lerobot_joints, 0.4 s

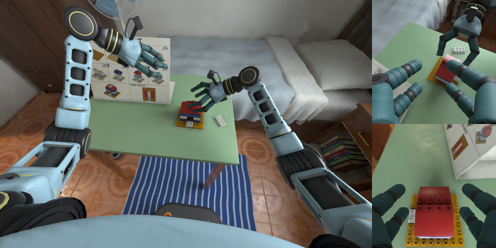R joints 45 13 -31 77 80 -80 33, 549 23 843, 1 83 -56, 100 -2 -1, 74, tips 19 -46 131, 19 45 131, -19 45 131, -19 -45 131. L joints 47 28 -9 100 74 -97 63, 554 154 985, 34 -68 -64, -89 -45 0, 31, tips 19 24 131, 19 -23 131, -19 -24 131, -19 24 131. Torso joints 571. Base. Camera 126 9 1261, 57 7 -82, 12 -99 0
{"right_j1.pos": 44.8, "right_j2.pos": 13.2, "right_j3.pos": -31.2, "right_j4.pos": 76.8, "right_j5.pos": 80.3, "right_j6.pos": -79.6, "right_j7.pos": 33.5, "right_grip.pos": 66, "right_thumb_x.pos": 18.6, "right_thumb_y.pos": -45.6, "right_thumb_z.pos": 131.1, "right_index_x.pos": 18.6, "right_index_y.pos": 44.9, "right_index_z.pos": 130.7, "right_middle_x.pos": -18.6, "right_middle_y.pos": 45.3, "right_middle_z.pos": 131.1, "right_ring_x.pos": -18.6, "right_ring_y.pos": -45.2, "right_ring_z.pos": 131.1, "left_j1.pos": 46.8, "left_j2.pos": 27.6, "left_j3.pos": -9.3, "left_j4.pos": 99.6, "left_j5.pos": 73.6, "left_j6.pos": -97.4, "left_j7.pos": 63.2, "left_grip.pos": 28, "left_thumb_x.pos": 18.6, "left_thumb_y.pos": 23.9, "left_thumb_z.pos": 131.2, "left_index_x.pos": 18.6, "left_index_y.pos": -23.4, "left_index_z.pos": 130.8, "left_middle_x.pos": -18.6, "left_middle_y.pos": -24.1, "left_middle_z.pos": 131.0, "left_ring_x.pos": -18.6, "left_ring_y.pos": 24.3, "left_ring_z.pos": 131.3, "t1.pos": 570.7, "forward.pos": 0.0, "left.pos": 0.0, "turn_left.pos": 0.0}

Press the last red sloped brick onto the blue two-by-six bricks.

{"right_j1.pos": 45.0, "right_j2.pos": 13.2, "right_j3.pos": -31.2, "right_j4.pos": 76.9, "right_j5.pos": 80.3, "right_j6.pos": -79.8, "right_j7.pos": 33.8, "right_grip.pos": 67, "right_thumb_x.pos": 18.6, "right_thumb_y.pos": -45.2, "right_thumb_z.pos": 131.0, "right_index_x.pos": 18.6, "right_index_y.pos": 45.2, "right_index_z.pos": 130.6, "right_middle_x.pos": -18.6, "right_middle_y.pos": 45.6, "right_middle_z.pos": 131.1, "right_ring_x.pos": -18.6, "right_ring_y.pos": -44.7, "right_ring_z.pos": 131.0, "left_j1.pos": 46.8, "left_j2.pos": 27.6, "left_j3.pos": -9.3, "left_j4.pos": 99.6, "left_j5.pos": 73.6, "left_j6.pos": -97.4, "left_j7.pos": 63.2, "left_grip.pos": 28, "left_thumb_x.pos": 18.6, "left_thumb_y.pos": 24.2, "left_thumb_z.pos": 130.6, "left_index_x.pos": 18.6, "left_index_y.pos": -23.8, "left_index_z.pos": 130.9, "left_middle_x.pos": -18.6, "left_middle_y.pos": -24.0, "left_middle_z.pos": 131.1, "left_ring_x.pos": -18.6, "left_ring_y.pos": 24.2, "left_ring_z.pos": 131.3, "t1.pos": 570.7, "forward.pos": -0.1, "left.pos": 0.0, "turn_left.pos": 0.0}
